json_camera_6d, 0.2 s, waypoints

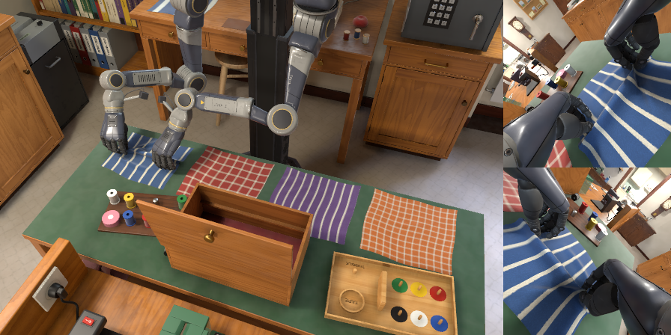R -437 -61 1438, 2 67 75, -3 75 -67, 0, tips 18 41 122, 19 55 125, 2 46 125, -13 47 122, -28 49 109. L -280 -18 1396, 1 66 75, 66 -56 49, 2, tips 15 -45 125, 21 -70 126, 4 -54 126, -13 -52 122, -28 -54 110. Base. Camera 1040, -2 -67 -75
{"right": {"position": [-0.437, -0.061, 1.438], "rotation": [0.999, 0.007, -0.031, -0.026, 0.746, -0.665], "gripper": 0.000, "thumb": [0.018, 0.041, 0.122], "index": [0.019, 0.055, 0.125], "middle": [0.002, 0.046, 0.125], "ring": [-0.013, 0.047, 0.122], "little": [-0.028, 0.049, 0.109]}, "left": {"position": [-0.280, -0.018, 1.396], "rotation": [-0.747, -0.490, 0.449, 0.665, -0.564, 0.490], "gripper": 0.002, "thumb": [0.015, -0.045, 0.125], "index": [0.021, -0.070, 0.126], "middle": [0.004, -0.054, 0.126], "ring": [-0.013, -0.052, 0.122], "little": [-0.028, -0.054, 0.110]}, "base": [0.000, 0.000, 0.000]}

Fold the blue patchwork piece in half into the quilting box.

{"right": {"position": [-0.437, -0.061, 1.439], "rotation": [0.999, 0.010, -0.032, -0.029, 0.753, -0.657], "gripper": 0.000, "thumb": [0.020, 0.065, 0.110], "index": [0.019, 0.036, 0.117], "middle": [0.005, 0.039, 0.120], "ring": [-0.013, 0.048, 0.122], "little": [-0.028, 0.049, 0.109]}, "left": {"position": [-0.279, -0.021, 1.394], "rotation": [-0.744, -0.492, 0.452, 0.668, -0.572, 0.476], "gripper": 0.000, "thumb": [0.016, -0.058, 0.120], "index": [0.021, -0.061, 0.124], "middle": [0.004, -0.049, 0.124], "ring": [-0.013, -0.055, 0.122], "little": [-0.028, -0.056, 0.109]}, "base": [0.000, 0.000, 0.000]}
